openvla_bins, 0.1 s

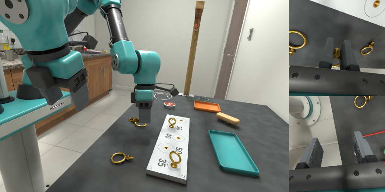R -168 6 357, 2 80 60, 96 16 -24, 62. L 3 79 566, 0 99 13, -11 13 -99, 16. Camera 331, 6 -94 -33

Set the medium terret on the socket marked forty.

140 124 135 134 129 126 168 128 124 127 116 100 133 1
